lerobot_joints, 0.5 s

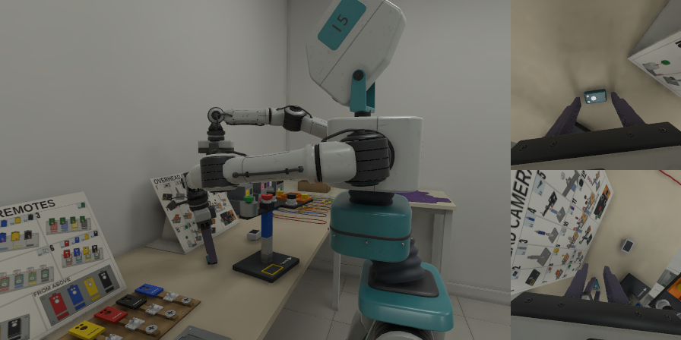R joints 112 11 -115 48 -60 90 107, 600 -131 237, 0 1 -100, -96 -27 0, 37. L joints 83 8 -98 55 -78 79 84, 531 31 27, -16 -13 -98, 64 -77 0, 73. Torso joints 355. Base. Camera 13 863 429, 39 -91 -12, -92 -39 0
{"right_j1.pos": 111.8, "right_j2.pos": 10.6, "right_j3.pos": -114.8, "right_j4.pos": 48.1, "right_j5.pos": -60.2, "right_j6.pos": 89.8, "right_j7.pos": 107.4, "right_grip.pos": 29, "left_j1.pos": 83.2, "left_j2.pos": 8.3, "left_j3.pos": -98.5, "left_j4.pos": 54.8, "left_j5.pos": -77.7, "left_j6.pos": 79.4, "left_j7.pos": 84.3, "left_grip.pos": 57, "t1.pos": 354.9, "forward.pos": 0.0, "left.pos": 0.0, "turn_left.pos": 0.0}

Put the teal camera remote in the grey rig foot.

{"right_j1.pos": 111.8, "right_j2.pos": 10.6, "right_j3.pos": -114.8, "right_j4.pos": 48.1, "right_j5.pos": -60.2, "right_j6.pos": 89.8, "right_j7.pos": 107.4, "right_grip.pos": 29, "left_j1.pos": 82.5, "left_j2.pos": 8.0, "left_j3.pos": -98.7, "left_j4.pos": 54.2, "left_j5.pos": -78.0, "left_j6.pos": 78.8, "left_j7.pos": 84.0, "left_grip.pos": 34, "t1.pos": 354.9, "forward.pos": 0.0, "left.pos": 0.0, "turn_left.pos": 0.0}
